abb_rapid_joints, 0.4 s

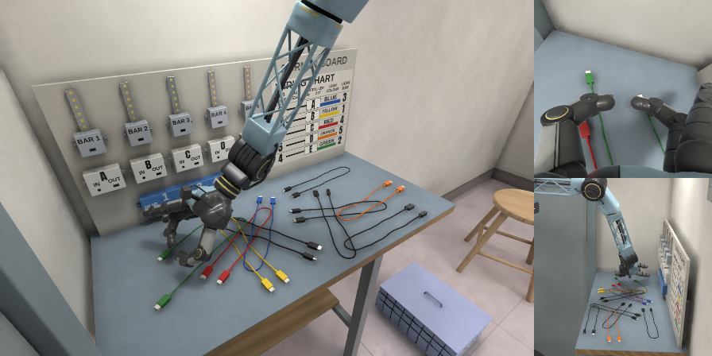R joints -10 85 21 78 60 35 -69, 632 489 53, -20 75 -63, 92 37 14, 24, tips 0 -25 158, 30 123 159, 0 23 160, -30 124 157. Torso joints 772. Camera 146 392 505, 83 -22 -51, -27 -96 -3
MoveAbsJ [-9.9,85.5,20.6,78.5,59.9,35.4,-69.2], vmax, fine, tool0;
g_MoveTo 24.4;
Set_thumb [0.0,-25.0,158.3];
Set_index [30.3,122.7,158.9];
Set_middle [0.0,22.7,160.3];
Set_ring [-30.3,124.3,157.4];
Set_torso [771.7];

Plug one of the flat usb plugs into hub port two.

MoveAbsJ [-7.4,86.5,23.2,76.5,64.2,30.7,-68.2], vmax, fine, tool0;
g_MoveTo 24.7;
Set_thumb [0.0,-25.0,158.4];
Set_index [30.3,124.7,156.9];
Set_middle [0.0,22.8,160.2];
Set_ring [-30.3,124.8,157.2];
